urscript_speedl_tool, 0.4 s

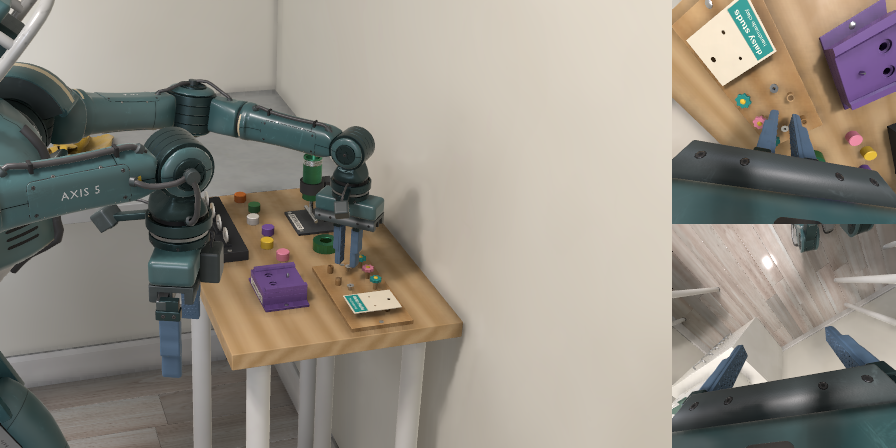R -144 668 1056, 0 100 0, 5 0 100, 110. L 57 925 1737, 0 100 0, -91 0 41, 17. Base. Camera 976, 2 44 90, 100 -4 0

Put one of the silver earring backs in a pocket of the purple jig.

speedl(in_tool([0.000, 0.000, 0.000, 0.00, 0.00, 0.00]), a=5) # right
rq_move(0) # right
speedl(in_tool([-0.008, 0.005, 0.002, 0.00, 0.00, 0.01]), a=5) # left
rq_move(215) # left
set_base([0.000, 0.000, 0.000])
